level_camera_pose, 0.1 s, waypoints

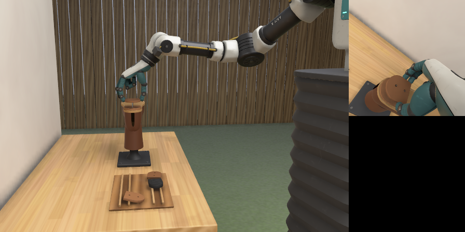R -152 182 1257, -1 100 2, -100 -1 -9, 49, tips 14 15 124, 24 79 126, 6 79 126, -10 43 56, -22 42 51. Base. Camera 420, 0 20 98, 100 0 0
R462546564499600502400499491049t500500500i500500500m500500500r500500500l500500500 B500500500

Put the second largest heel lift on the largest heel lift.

R462547564499600501400499490035t501515498i499493499m500491498r500499500
